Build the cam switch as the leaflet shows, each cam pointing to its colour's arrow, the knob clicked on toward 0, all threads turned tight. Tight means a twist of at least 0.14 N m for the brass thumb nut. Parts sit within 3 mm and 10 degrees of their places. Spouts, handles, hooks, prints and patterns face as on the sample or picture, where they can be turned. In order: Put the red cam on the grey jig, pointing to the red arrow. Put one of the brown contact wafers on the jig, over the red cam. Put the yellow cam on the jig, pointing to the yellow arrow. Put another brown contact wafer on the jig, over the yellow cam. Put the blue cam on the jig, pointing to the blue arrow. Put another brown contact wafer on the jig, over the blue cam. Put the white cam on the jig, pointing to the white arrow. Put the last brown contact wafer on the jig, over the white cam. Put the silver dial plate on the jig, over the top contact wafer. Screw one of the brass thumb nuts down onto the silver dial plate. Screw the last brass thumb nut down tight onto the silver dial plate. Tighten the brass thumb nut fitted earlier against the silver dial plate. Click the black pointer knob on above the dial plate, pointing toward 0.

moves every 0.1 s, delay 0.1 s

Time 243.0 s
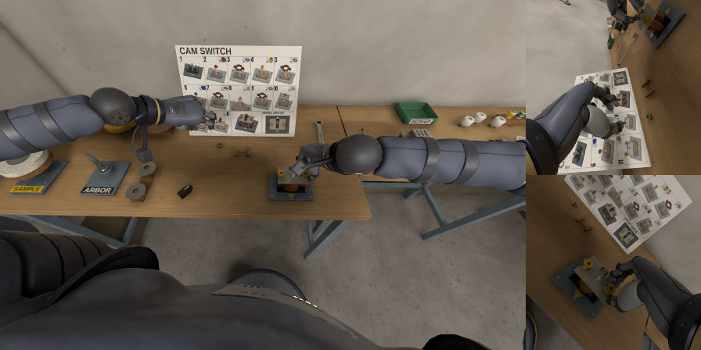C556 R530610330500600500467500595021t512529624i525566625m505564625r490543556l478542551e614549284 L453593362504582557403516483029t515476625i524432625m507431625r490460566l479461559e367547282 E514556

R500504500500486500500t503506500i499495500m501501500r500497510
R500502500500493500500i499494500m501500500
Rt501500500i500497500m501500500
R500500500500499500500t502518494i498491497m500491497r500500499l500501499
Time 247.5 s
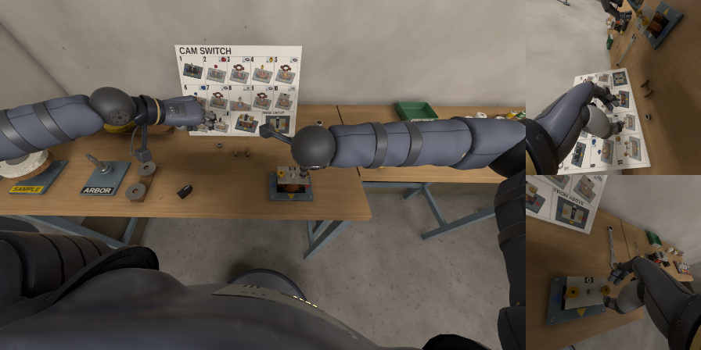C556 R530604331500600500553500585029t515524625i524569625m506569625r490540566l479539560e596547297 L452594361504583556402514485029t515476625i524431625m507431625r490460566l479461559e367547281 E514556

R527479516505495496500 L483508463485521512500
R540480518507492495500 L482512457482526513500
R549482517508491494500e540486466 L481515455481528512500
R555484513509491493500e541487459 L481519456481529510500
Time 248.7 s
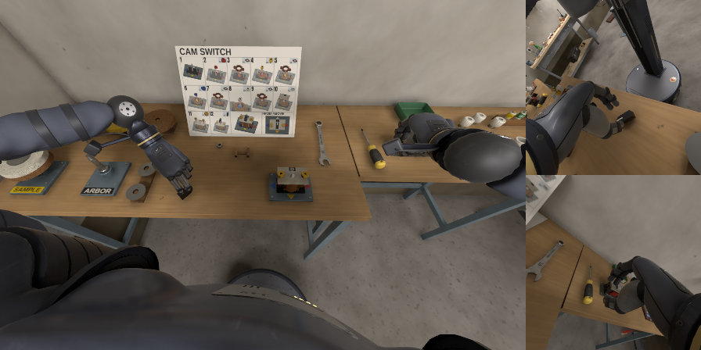C556 R591585335523591534516462591029t515524625i524569625m506569625r490540566l479539560e635542241 L436616325500600500424500565030t515476625i524431625m507430625r490460566l479461559e369548288 E514556

R547495481506494492500 L500500500500500500500
R540496485505495493500
R532496490504496494500
R523497494503497496500
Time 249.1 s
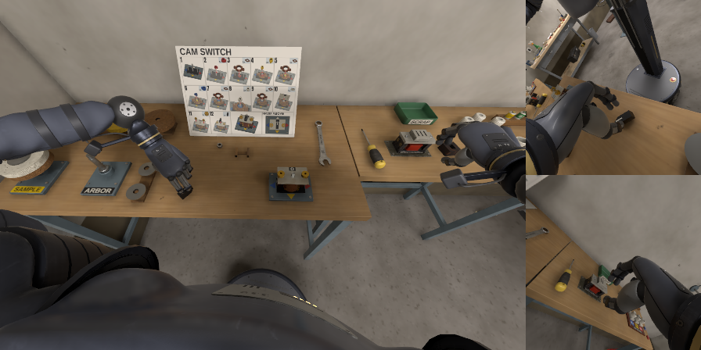C556 R611582328529585545501453588029t515524625i524569625m506569625r490540566l479539560e635547213 L436616325500600500424500565030t515476625i524431625m507430625r490460566l479461559e369548288 E514556

R516499497502498497500e496505486
R508500499e498504493
Re499502498
R500499500
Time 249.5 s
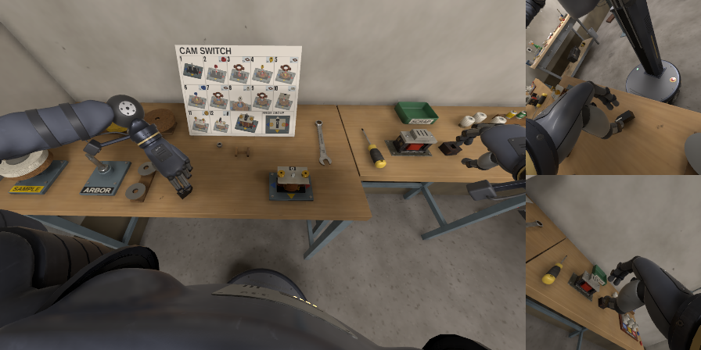C556 R619581326532582548496450587029t515524625i524569625m506569625r490540566l479539560e634549206 L436615325500600500424500565030t515476625i524431625m507430625r490460566l479461559e369548288 E514556

hold
hold
hold
L500503500
L500508500
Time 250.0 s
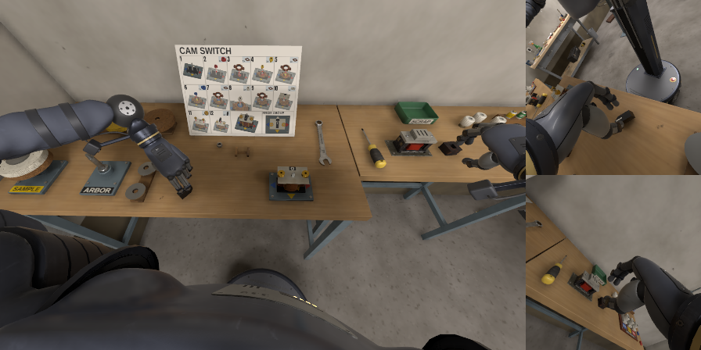C556 R619580326532582548496450587029t515524625i524569625m506569625r490540566l479539560e634549206 L436615325500600500424500565030t515476625i524431625m507430625r490460566l479461559e369548288 E514556

L500513500
L500516500
L499516500e501500505
L499515500t500495500i500504500m500504500e501499505
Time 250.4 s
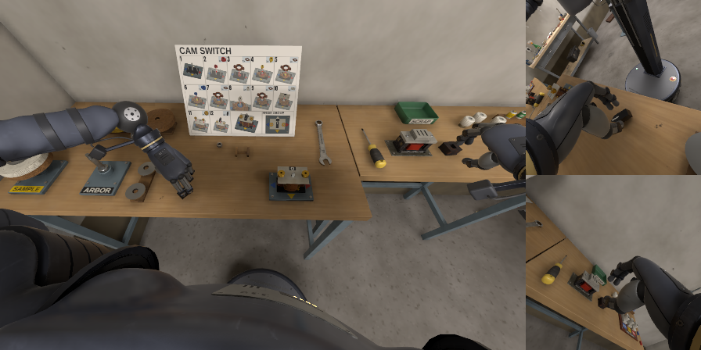C556 R619580326532582548496450587029t515524625i524569625m506569625r490540566l479539560e634549206 L436620325500600500424500565030t515476625i524431625m507430625r490460566l479461559e370548289 E514556

L500511500t500494500i500505500m500505500e502500504
L500506500i500505500m500505500e501500502
L500502500t500495500i500505500m500505500
Lt500496500i500505500m500505500
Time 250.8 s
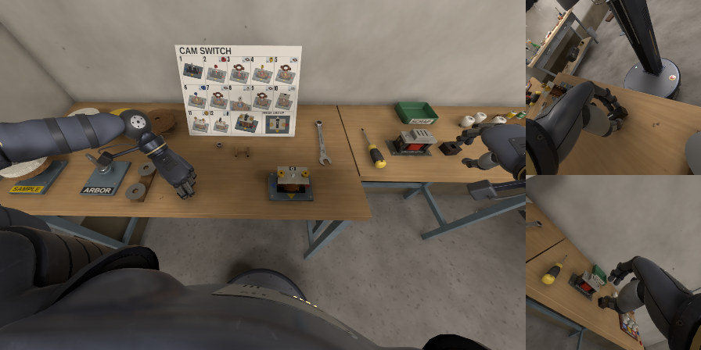C556 R619581326532582548496450587029t515524625i524569625m506569625r490540566l479539560e634549206 L436625325500600500424500565020t515471625i524435625m507435625r490460566l479461559e370548291 E514556

Lt500495500i500505500m500505500
Lt500497500i499506500m500505500
Lt501490497i499504499m499504498l500499500
Lt502479492i498508496m499508495r500499497l500499498
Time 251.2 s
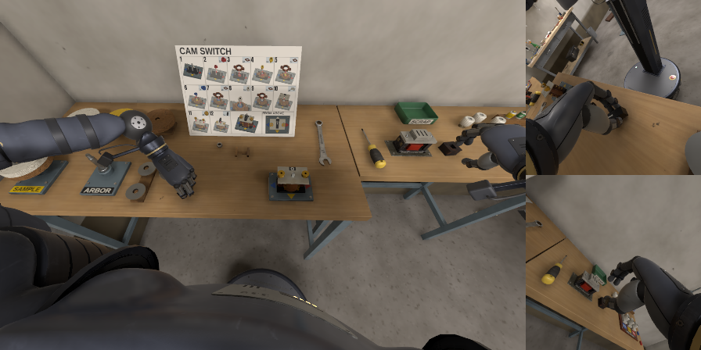C556 R619581326532582548496450587029t515524625i524569625m506569625r490540566l479539560e634549206 L436625325500600500424500565013t515468625i524440626m507440626r490460566l479461559e370548291 E514556

Lt503472488i498511495m499511494r500500497l501500497
Li498513495m499512494r500500497l501500497
Lt503474489i497515495m499514494r500500497l501499498
Ll501500498
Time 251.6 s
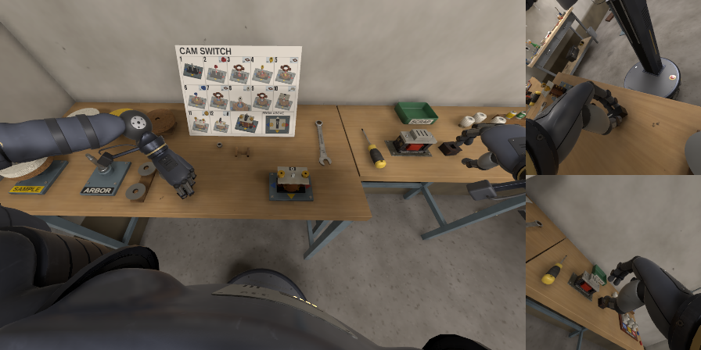C556 R619581326532582548496450587029t515524625i524569625m506569625r490540566l479539560e634549206 L436625325500600500424500565010t515465624i524440625m506440625r490460563l479461556e371548291 E514556

L500499499i497515494r500500497l500500498
L500492500
L501482500r500499497l500500498
L506469500500497500500
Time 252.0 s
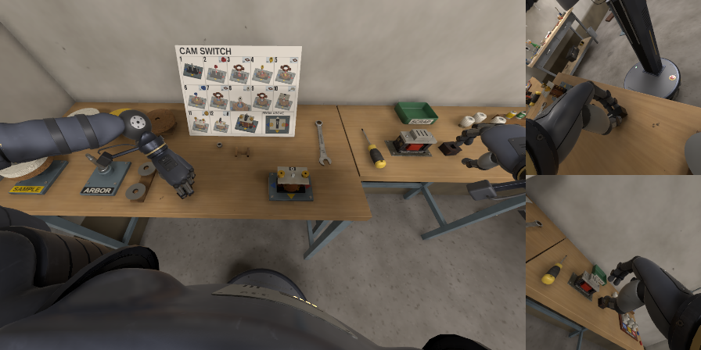C556 R619581326532582548496450587029t515524625i524569625m506569625r490540566l479539560e634549206 L436624325500600500424500565010t515465624i523440625m506440625r490460560l479460554e370548290 E514556

L513460500500493500500
L527458502500490500500r500499498l500499499
L541461503500488500500
L551467504499488499500
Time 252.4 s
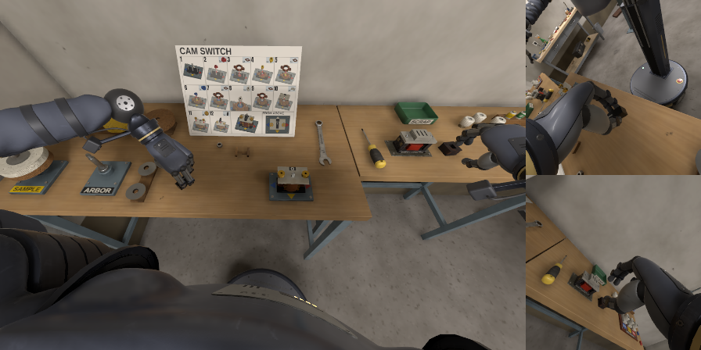C556 R619581326532582548496450587029t515524625i524569625m506569625r490540566l479539560e634549206 L442609325500600500418500558010t515465624i523440625m506440625r490459557l479460552e370546289 E514556

L557474504499488499500t502473489r500498499l500499499e518485531
L560481504500487500500e524482536
L560486504500487500500e528483537
L561491504500487499500e534484538
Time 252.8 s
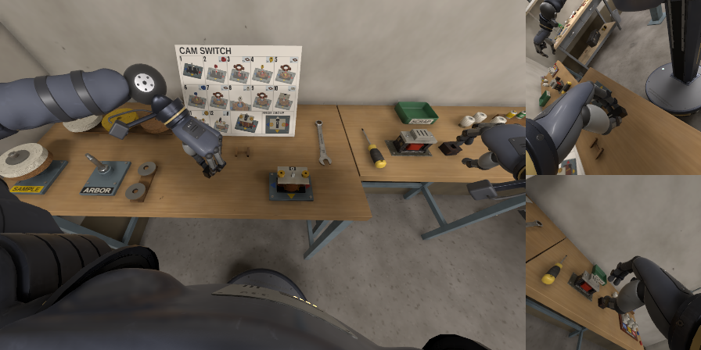C556 R619580326532582548496450587029t515524625i524569625m506569625r490540566l479539560e634549206 L466596327500600500409500542010t515465624i523440625m506440625r490457556l478459551e377540302 E514556

L562494505501487499500e538483537
L563498505501487499500e543483536
L563501505500487499500e548483534
L559505504500488499500e550483529
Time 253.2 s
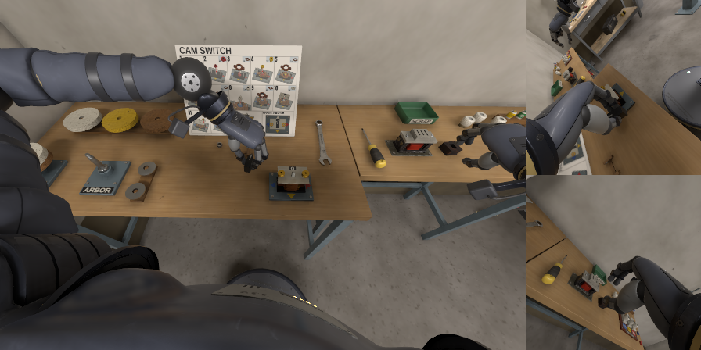C556 R619580326532582548496450587029t515524625i524569625m506569625r490540566l479539560e634549206 L493593328500600500403500524010t514465624i523440625m506440625r490457556l478459551e394533318 E514556

L553509504500489499500e548484523
L543513504501491499500
L533515504501492499500
L518516502501494499500
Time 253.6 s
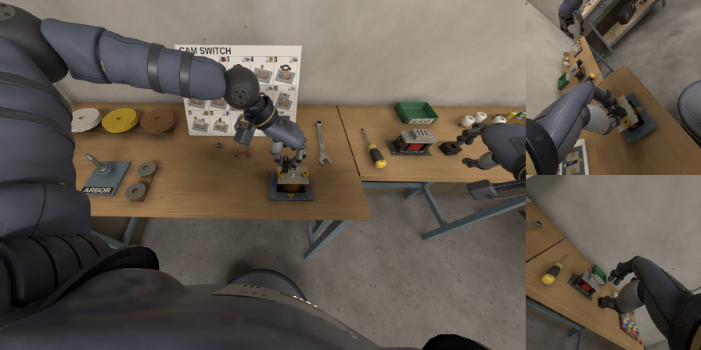C556 R619580326532582548496450587029t515524625i524569625m506569625r490540566l479539560e634549206 L516597330500600499400500508010t514465624i523440625m506440625r490457556l478459551e415526329 E514556

L507514501
L501509501500499499500
hold
hold
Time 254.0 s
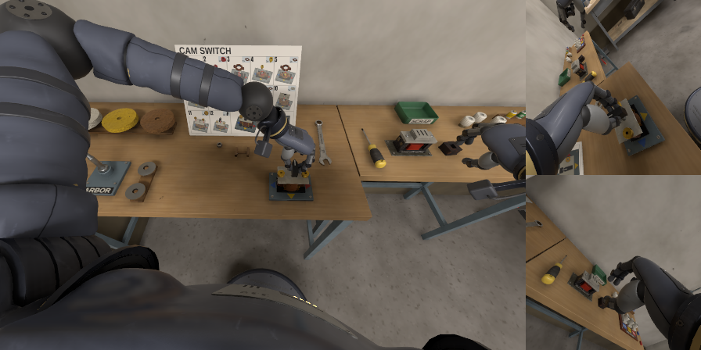C556 R619580326532582548496450587029t515524625i524569625m506569625r490540566l479539560e634549206 L521602330501600500400501503010t514465624i523440625m506440625r490457556l478459551e421527331 E514556

hold
hold
L500501500
L499503500
L499505500501499500500
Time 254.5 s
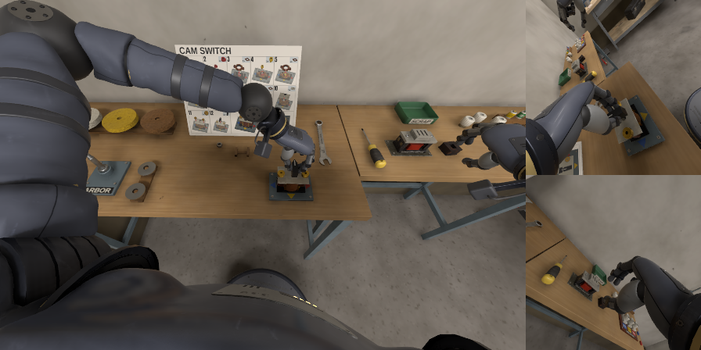C556 R619580326532582548496450587029t515524625i524569625m506569625r490540566l479539560e634549206 L521603330501600500400501503010t514465624i523440625m506440625r490457556l478459551e421527331 E514556

L500505500
L500504500
L500504500
hold
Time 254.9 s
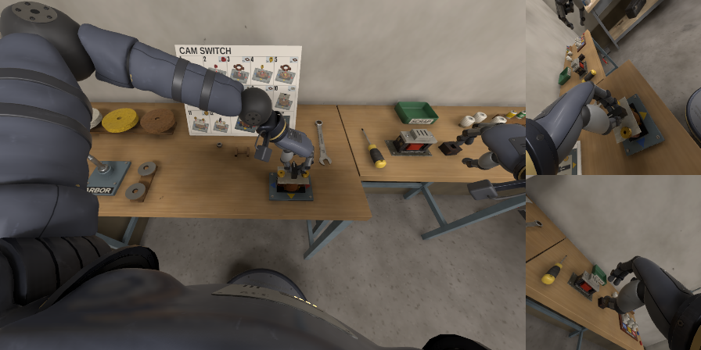C556 R619580326532582548496450587029t515524625i524569625m506569625r490540566l479539560e634549206 L521605330502600501400502502010t514465624i523440625m506440625r490457556l478459551e422528331 E514556

hold
hold
L500501500t504462479i497520491m499519489
L500504500t506455473i496524489m499523487
